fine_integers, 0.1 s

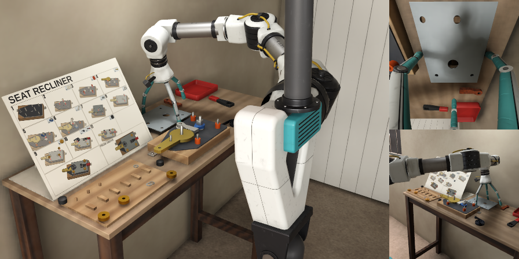R 667 -414 25, 1 -25 -97, 88 -46 13, 175, tips 0 -96 200, 83 48 200, -83 48 200. Base. Camera -307 791 708, 52 -73 -44, -81 -58 1
66683,-41445,2508,25034,14893,-1817,17490,0,-9621,19972,8344,4799,19960,-8340,4810,19953,0,0,0

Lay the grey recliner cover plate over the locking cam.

66720,-41450,2453,25031,14895,-1802,17319,0,-9121,19972,7844,4499,19960,-7840,4510,19953,2,13,1
